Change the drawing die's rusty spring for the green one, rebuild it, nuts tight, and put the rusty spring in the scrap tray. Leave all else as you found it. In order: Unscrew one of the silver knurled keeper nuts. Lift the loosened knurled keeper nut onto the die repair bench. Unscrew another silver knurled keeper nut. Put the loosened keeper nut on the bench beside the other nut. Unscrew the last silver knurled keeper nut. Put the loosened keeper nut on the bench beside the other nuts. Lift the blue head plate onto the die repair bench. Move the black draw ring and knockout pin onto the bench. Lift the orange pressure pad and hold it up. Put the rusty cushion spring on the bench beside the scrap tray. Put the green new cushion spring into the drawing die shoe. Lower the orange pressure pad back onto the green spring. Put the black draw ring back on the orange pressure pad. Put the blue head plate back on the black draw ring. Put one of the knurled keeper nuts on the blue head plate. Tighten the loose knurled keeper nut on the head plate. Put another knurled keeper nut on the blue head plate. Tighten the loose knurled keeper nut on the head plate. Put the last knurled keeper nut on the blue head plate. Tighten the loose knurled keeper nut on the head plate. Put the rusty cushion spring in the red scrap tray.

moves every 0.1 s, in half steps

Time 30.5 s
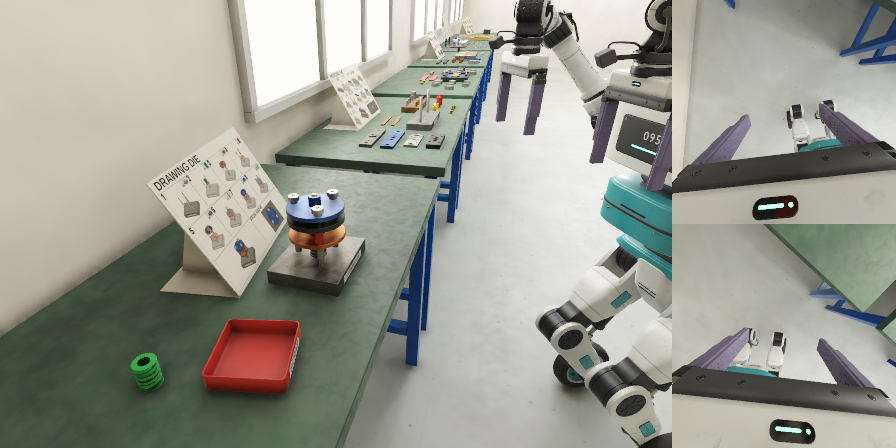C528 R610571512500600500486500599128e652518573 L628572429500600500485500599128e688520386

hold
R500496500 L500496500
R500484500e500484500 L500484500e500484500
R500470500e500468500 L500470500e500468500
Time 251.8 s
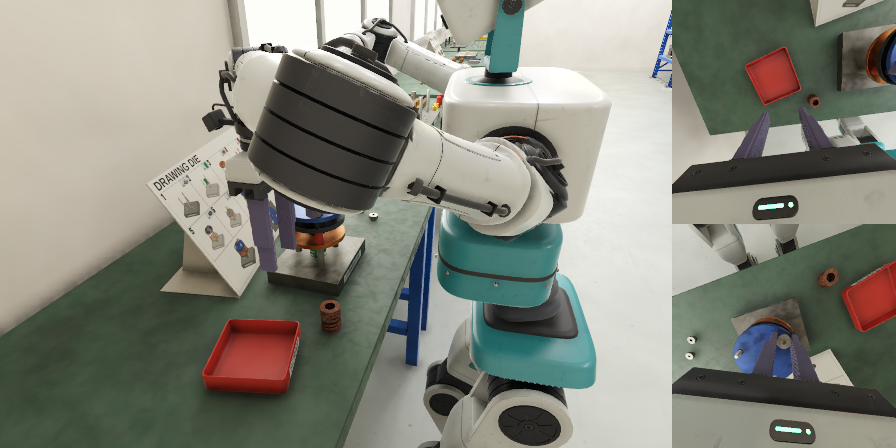C528 R485594445500600500423500436025e521516510 L474582384500600500535500594054e498514313

R499500501500566500500
R500500500500500500500
hold
hold
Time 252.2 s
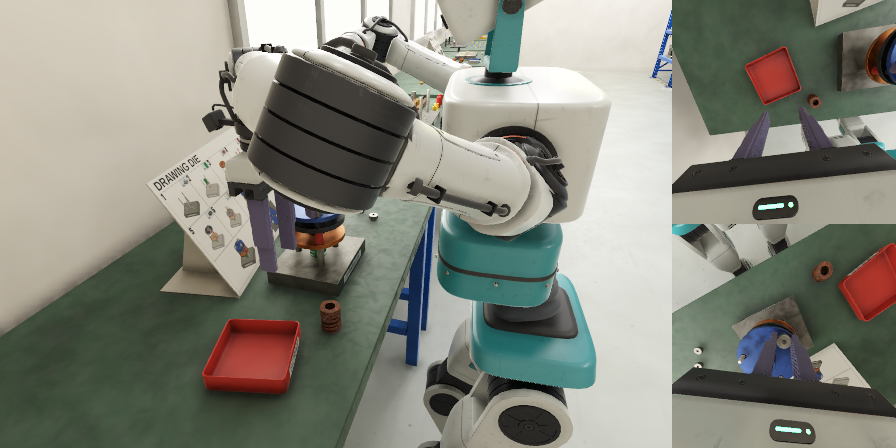C528 R485594445500600500419500441024e522515510 L474582384500600500535500594054e498514313

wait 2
R500500500500500500500
R500500500500518500500
R500500500500538500500
R500500500500548500500
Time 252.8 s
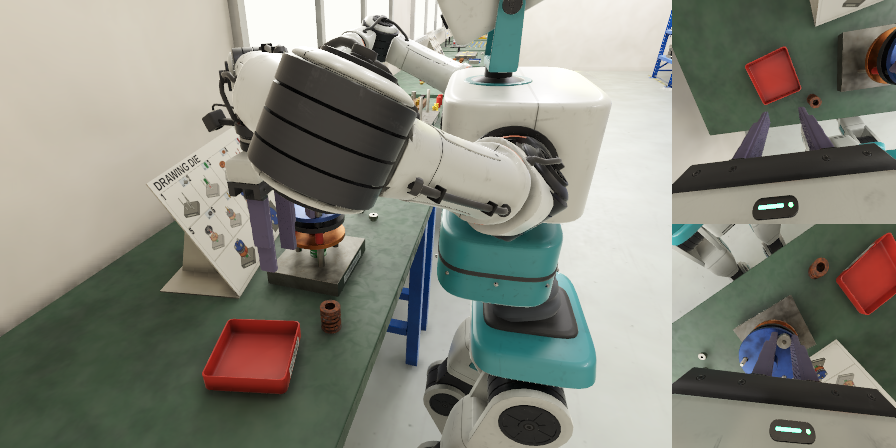C528 R485594445500600500412500452025e522515510 L474582384500600500535500594054e498514313

R500500500500550500500
R500500500500550500500
R500500500500546500500
R500500500500528500500
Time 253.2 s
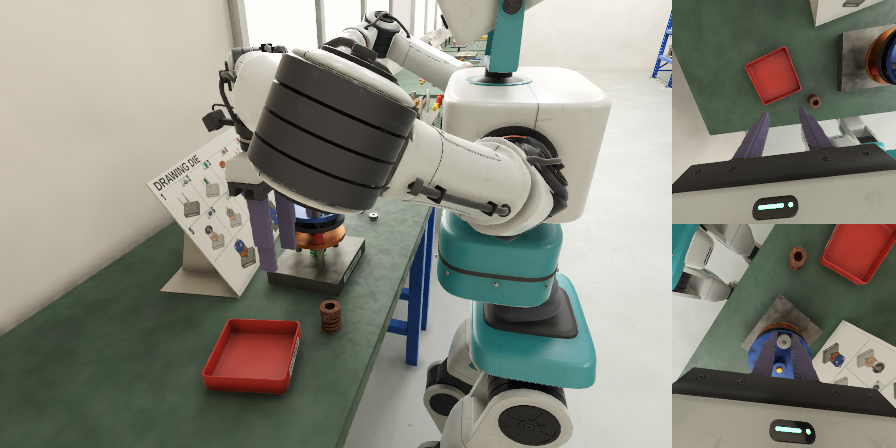C528 R485594445500600500402500481025e523512509 L474582384500600500535500594054e498514313

R500500500500510500500
hold
hold
R499500501500500500514
hold
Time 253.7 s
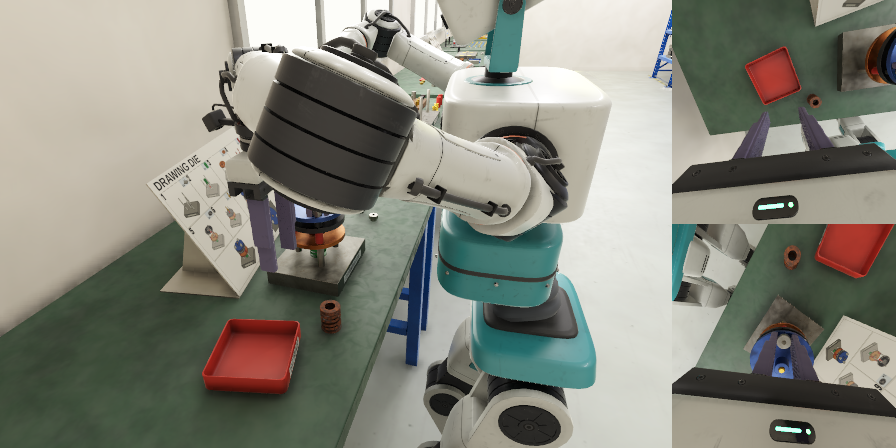C528 R485594445500600500401500489025e523512509 L474582384500600500535500594054e498514313

hold
hold
R500492500
R501474499
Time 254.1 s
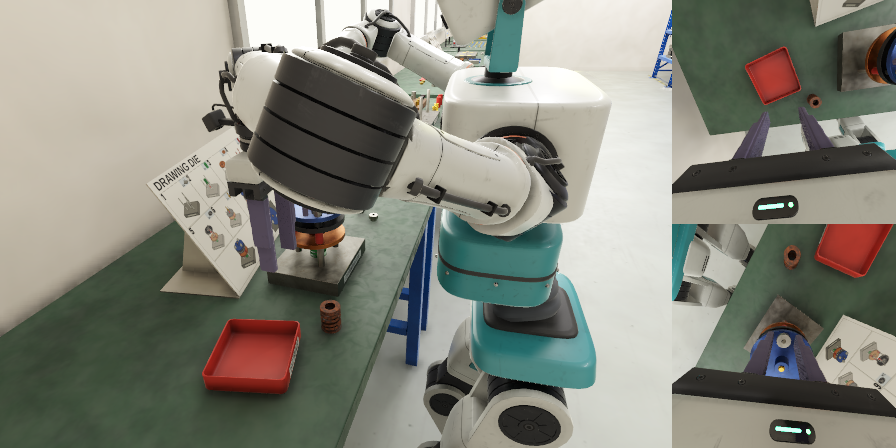C528 R485592446500600500401500490039e523512509 L474582384500600500535500594054e498514313

R500458500
R501452501
R508458514500498500500
R519468535500492500500
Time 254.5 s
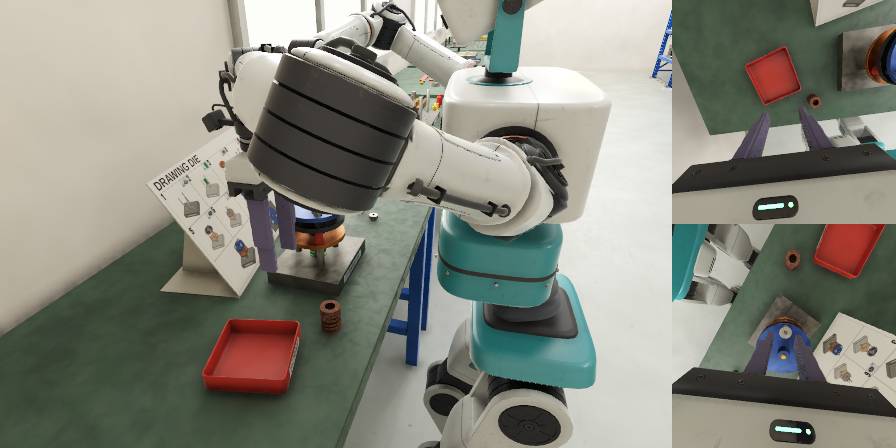C528 R486583448500600500401500488039e526508510 L474582384500600500535500594054e498514313

R529478560500474500500
R541486582501454499500
R547492591501436499500
R548494592500426500500e567526580
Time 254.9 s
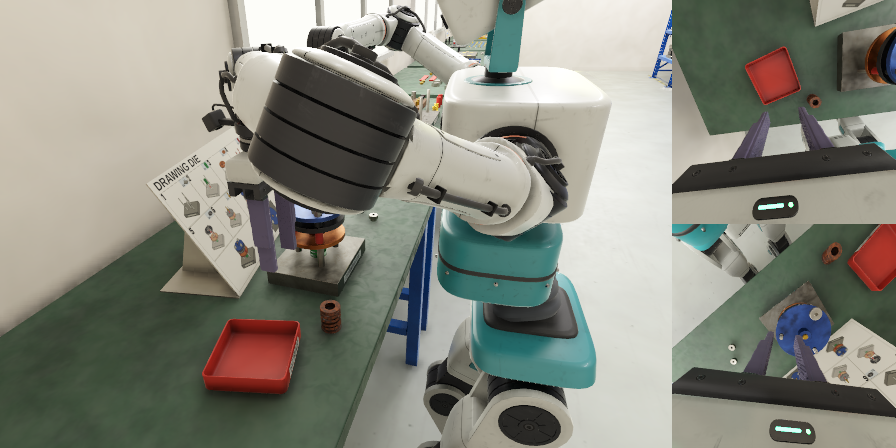C528 R495580466499600500413499451039e536511525 L474582384500600500535500594054e498514313

R548498595500422500500e571532576
R548498595501422499500e573536569
R548504595501422499500
R547512593501422499500
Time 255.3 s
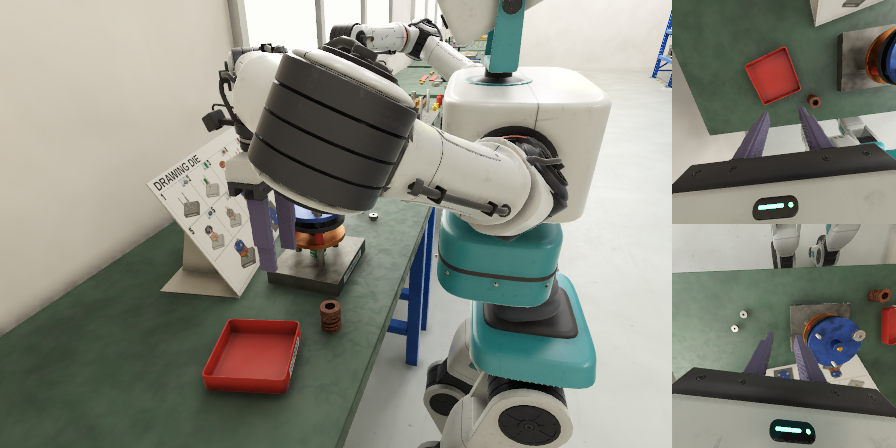C528 R505580486499600499455499411039e553519541 L474582384500600500535500594054e498514313

R547524591501420499500
R544538588501420499500
R540552580501422499500
R535568569503422500500
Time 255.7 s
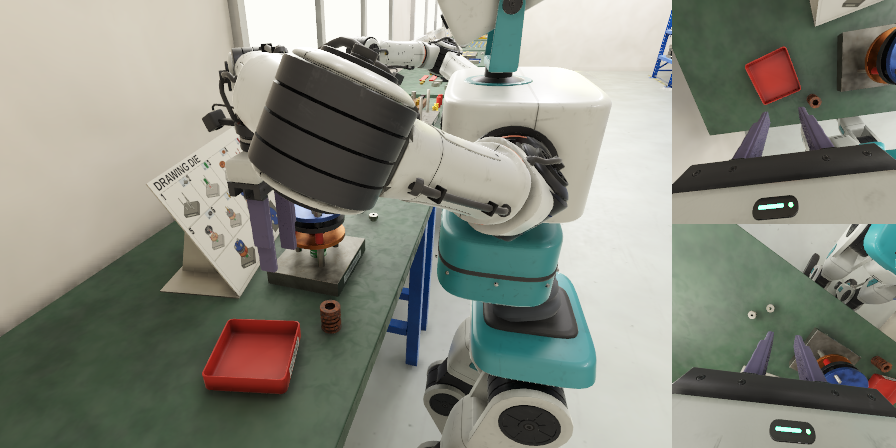C528 R514590505499600499513499401039e571532551 L474582384500600500535500594054e498514313

R529582558503420500500e562540513
R523590545501420499500e549536509
R516594532500426500500e534534504
R512598522500434500500
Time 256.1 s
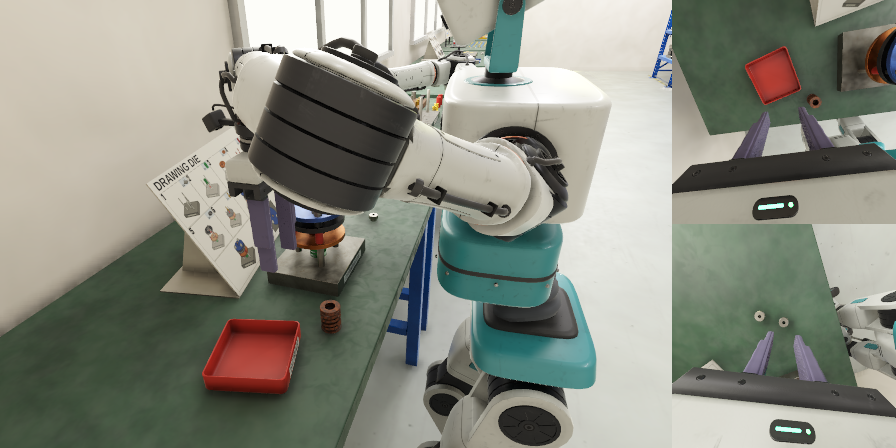C528 R519610514500600499565499424039e582541553 L474582384500600500535500594054e498514313

R507590513501452501500
R503572506501472501500
R501548501
R500528500500498500500
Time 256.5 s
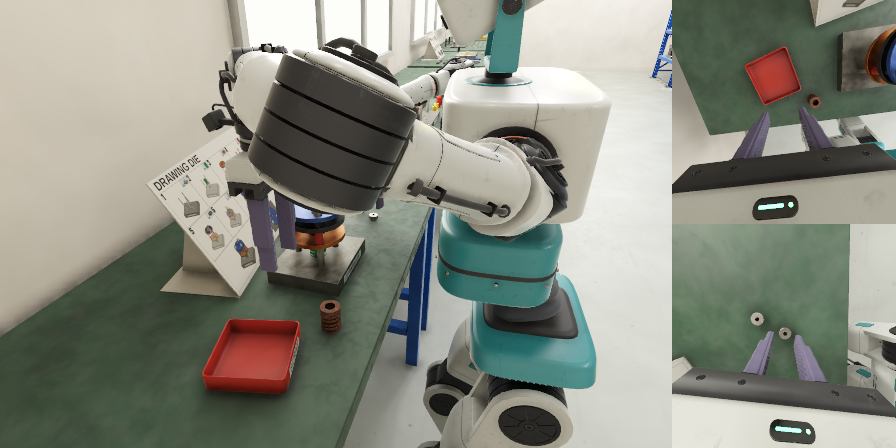C528 R519624515500600500578500437039e583545554 L474582384500600500535500594054e498514313

R500514500
hold
hold
hold
R501510501
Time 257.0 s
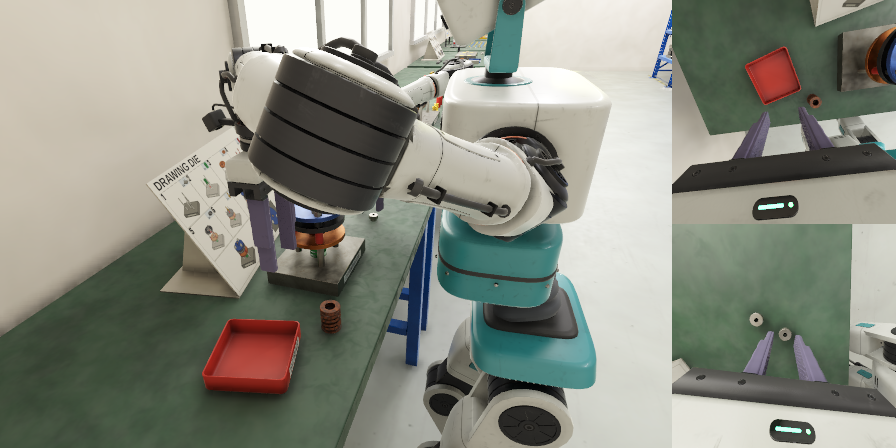C528 R519625515500600500578500437039e583545554 L474582384500600500535500594054e498514313

R503522500
R503532500
R501534499
R500528500501502501500
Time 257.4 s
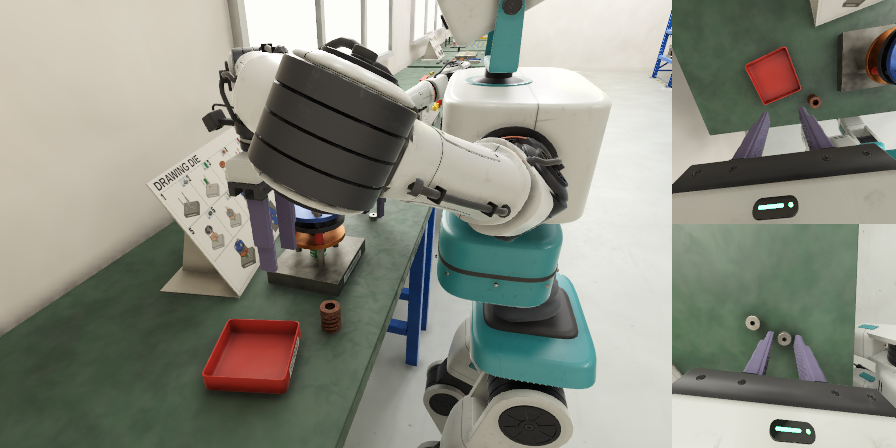C528 R520632515500600500578500437039e582547554 L474582384500600500535500594054e498514313

R500518500501504501462
R500510500500502500500
R500504500500498500500
hold
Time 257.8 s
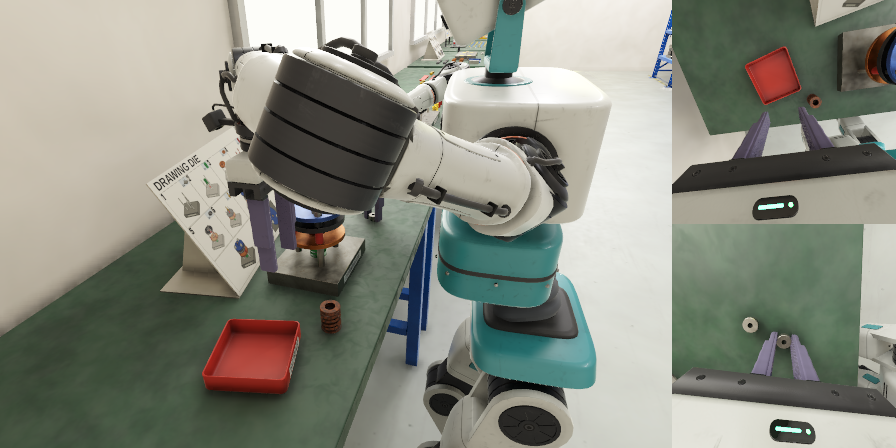C528 R520634515500600500577500436025e581547554 L474582384500600500535500594054e498514313

hold
hold
hold
R500482500
R500462500500496500500
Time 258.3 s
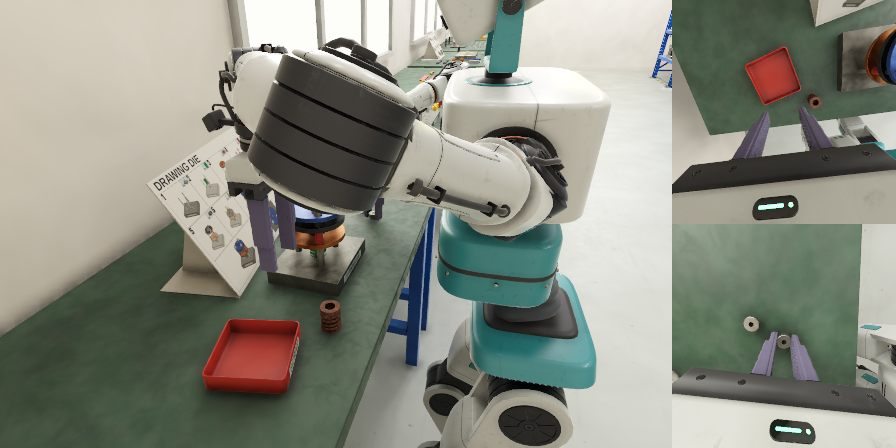C528 R520631515500600500577501437025e582547554 L474582384500600500535500594054e498514313

R497436497500484500500
R493416493500466500500
R488404487499440499500e487472498
R481404480500418497500e472468499
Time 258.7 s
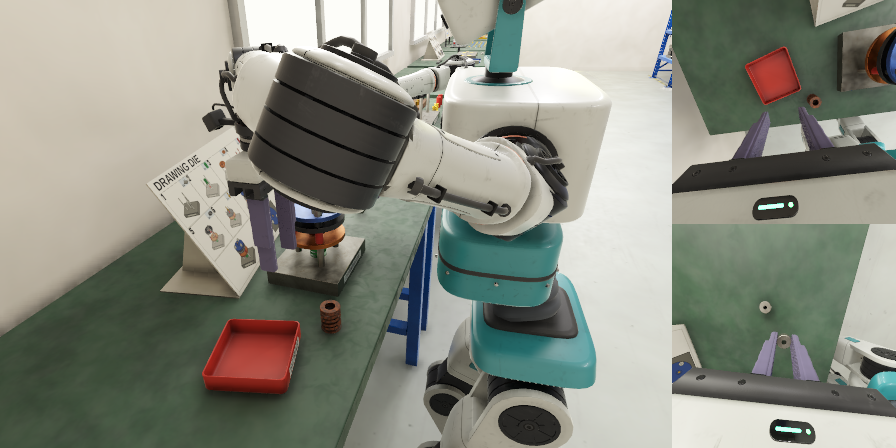C528 R518613513500600500594500467025e582543554 L474581384500600500535500594054e498514313

R470406471501408499500e451462494
R463412461500406500500e441458490
R455422452500406500500
R448434445500406500500
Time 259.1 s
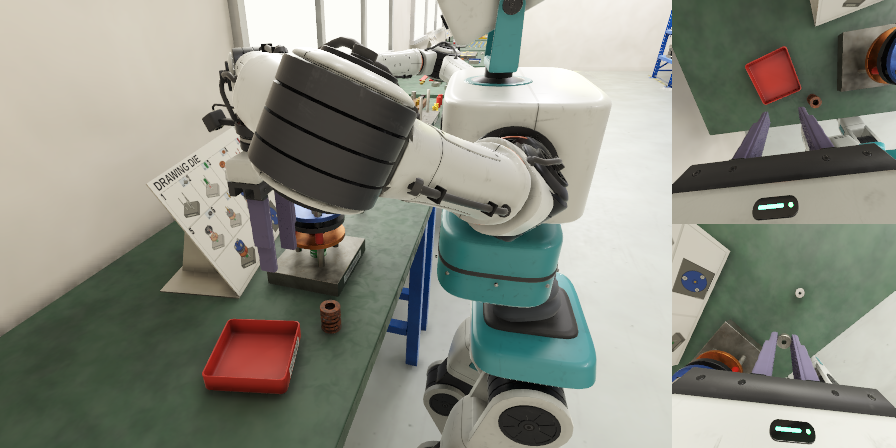C528 R511596505500600500596500528025e570535551 L474582384500600500535500594054e498514313

R440446439500406500500
R434456433500406500500
R433466429500404500500e407470453
R430474426500404500500
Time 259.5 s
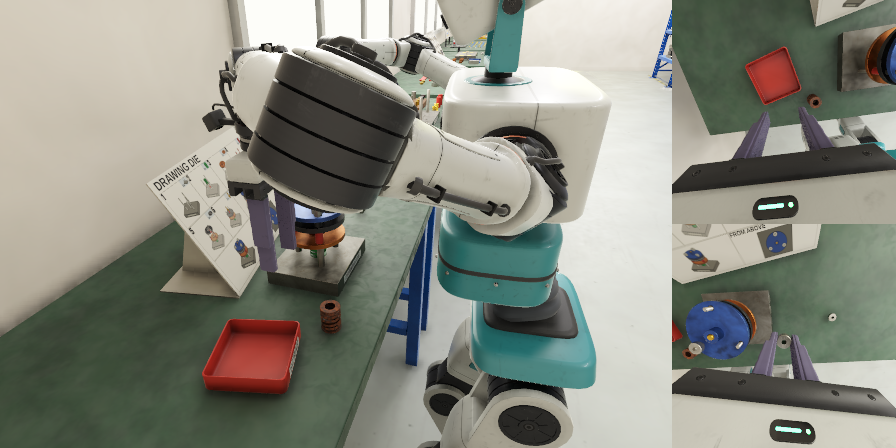C528 R495585489501600501545499589025e550528543 L474582384500600500535500594054e498514313

R427482426499406501500
R427490426499408501500
R429496427500414503500
R431500430500426503500
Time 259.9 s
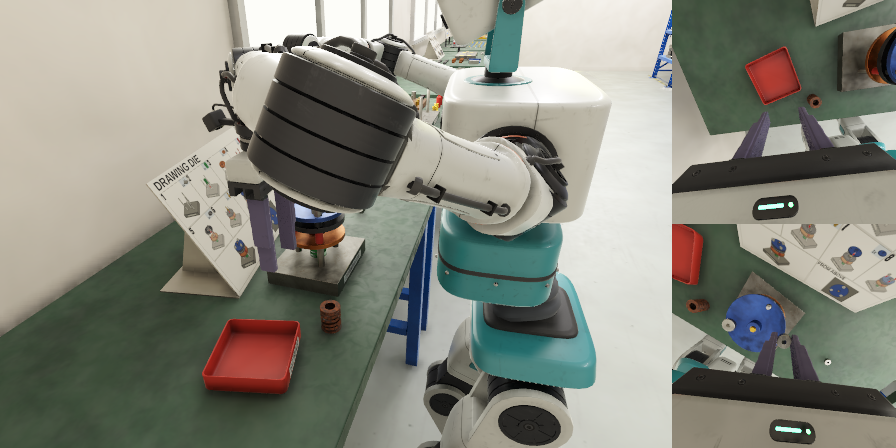C528 R480583472501600500480500598025e531527529 L474582384500600500535500594054e498514313

R441500440500450503500e450494440
R455502455500476503500
R471500472500492503500
R485500487499498501500
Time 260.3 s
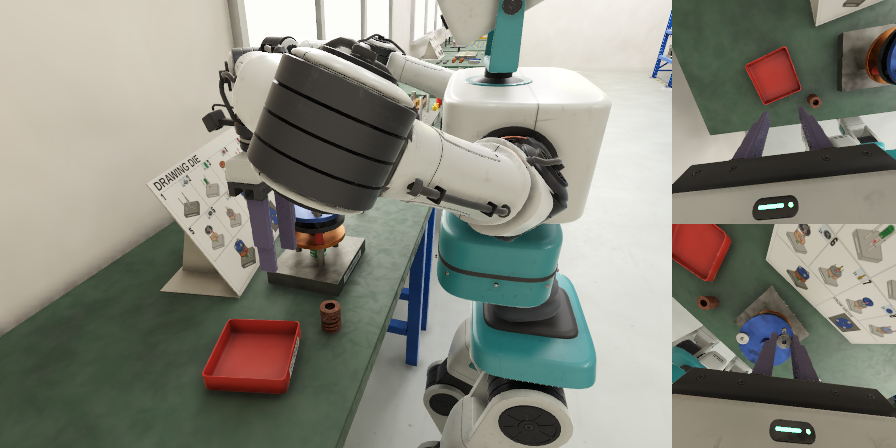C528 R471583463500600501463500593025e522526518 L474582384500600500535500594054e498514313

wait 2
R500500500
hold
R500502500
R499508501
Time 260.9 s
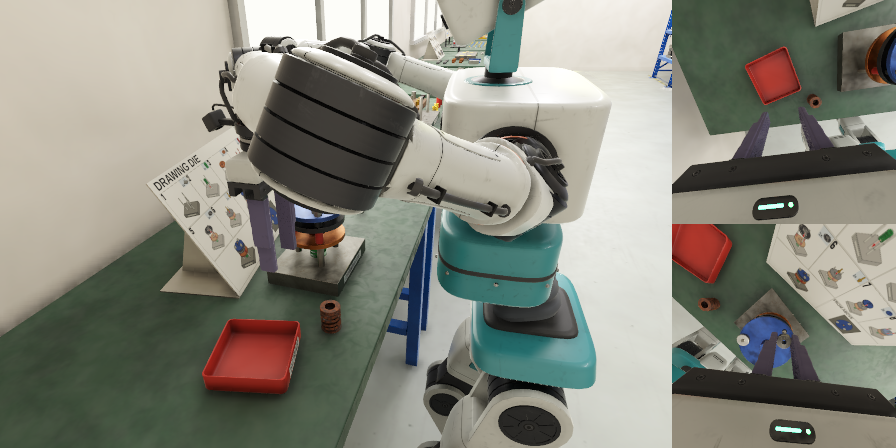C528 R471583463500600500463500593025e521526517 L474582384500600500535500594054e498514313

R499516501
R500518500
R500516500
R500514500
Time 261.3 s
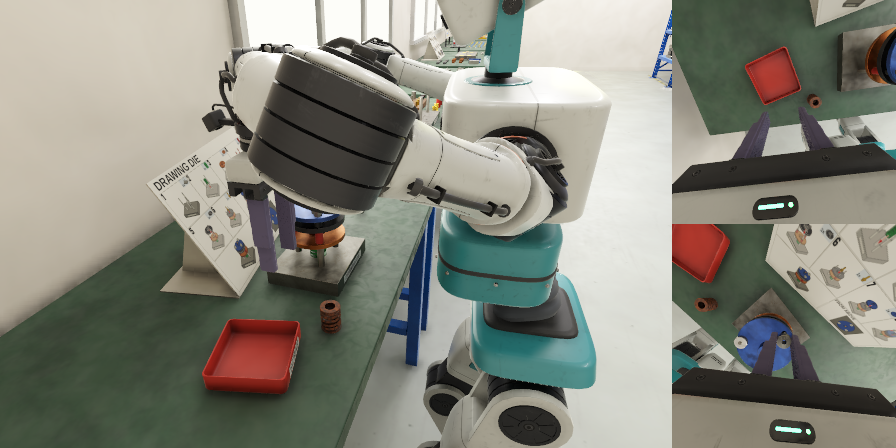C528 R471587463500600500463500593025e521528518 L474582384500600500535500594054e498514313

R500516500
R500516500
R499514501
hold
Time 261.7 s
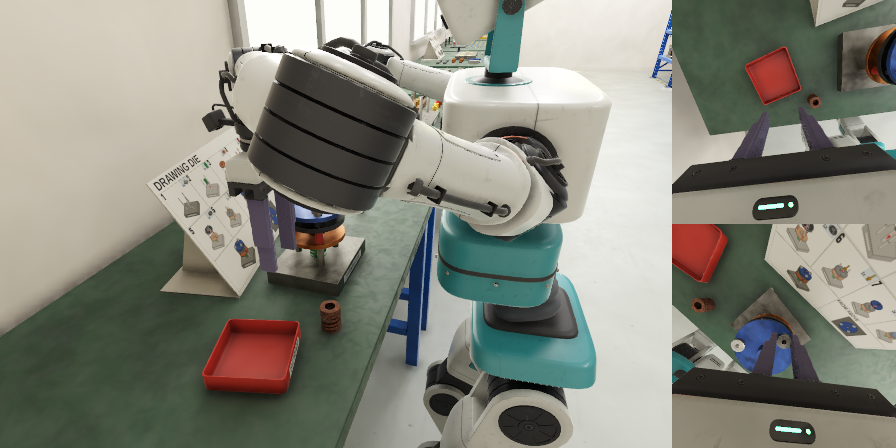C528 R471590463500600500463500593025e521530518 L474582384500600500535500594054e498514313

R500502500
hold
hold
R500506500
R500512500
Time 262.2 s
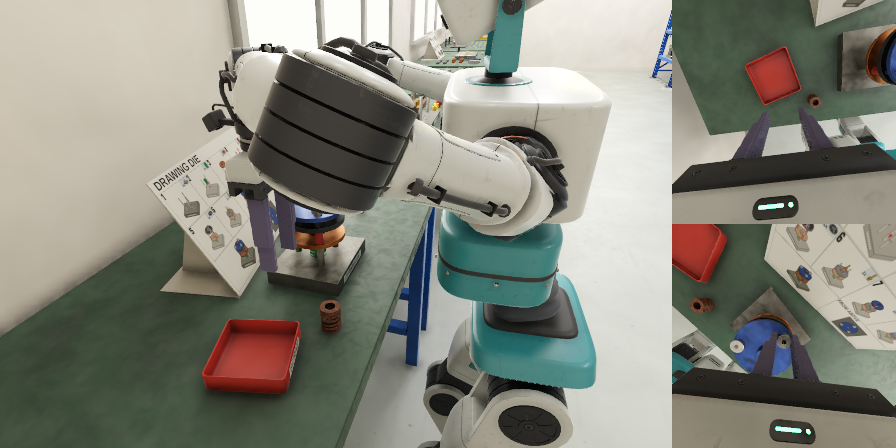C528 R471591463500600500463500593025e521530518 L474582384500600500535500594054e498514313

R500512500
R500508500500508500500
R500504500500548500500
R500504500500592500500
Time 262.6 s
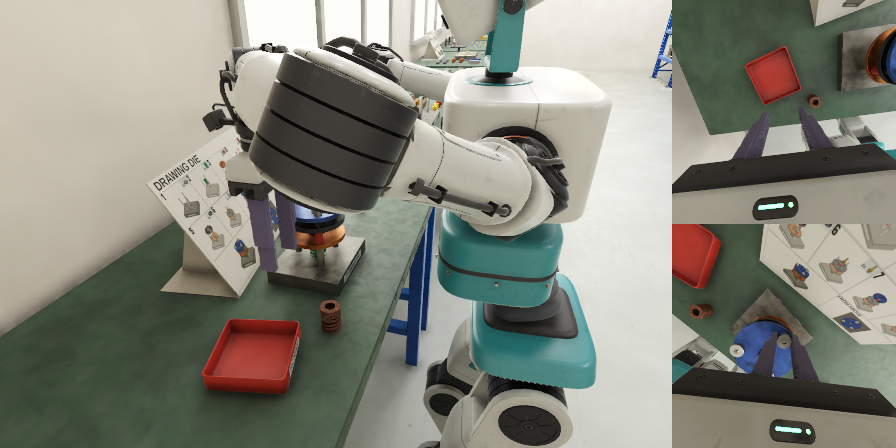C528 R471592463500600500477500597025e521531518 L474582384500600500535500594054e498514313

R500506500500614500500
R500506500500618500500e503484497
R500504500500616500500
R500504500500616500500
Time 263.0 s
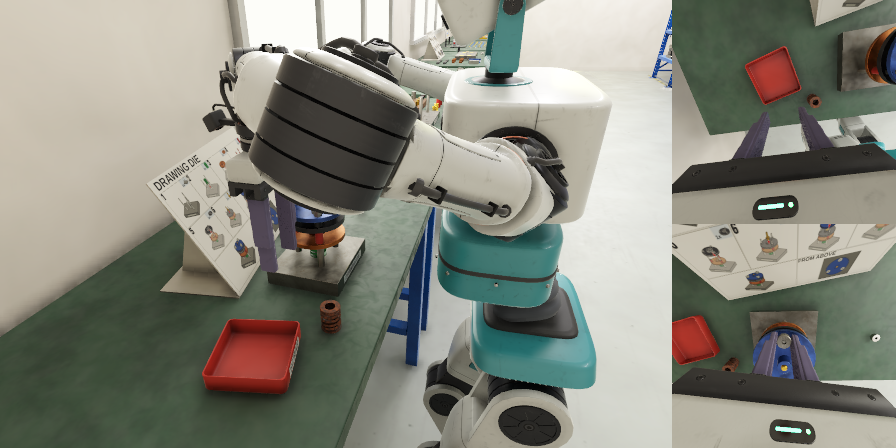C528 R471592463500600500559500581025e522528518 L474582384500600500535500594054e498514313

R500504500500618500500
R500504500500618500500
R500504500500618500500e502484496
R500504500500618500500
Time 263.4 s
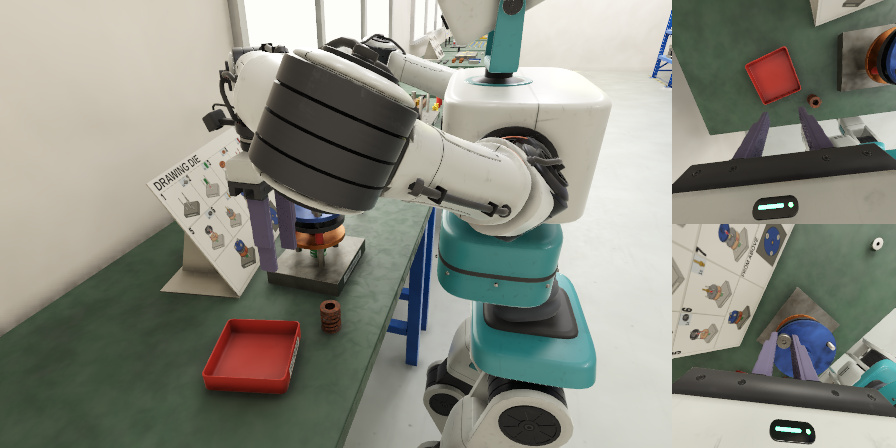C528 R471592463500600500600500506025e522525518 L474582384500600500535500594054e498514313

R500506500500616500500
R500506500500616500500e503484494
R500506500500618500500
R500506500500618500500
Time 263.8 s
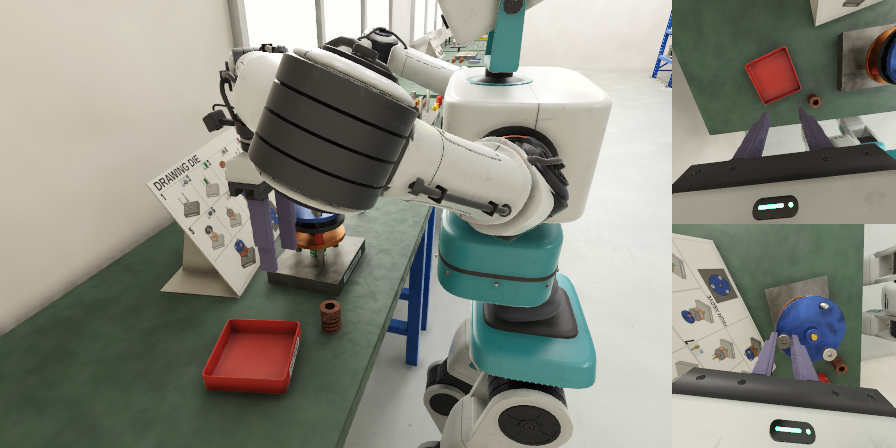C528 R471592463500600500575500434025e523521517 L474582384500600500535500594054e498514313

R500506500500616500500e503480492
R500506500500616500500
R500506500500618500500
R500506500500618500500
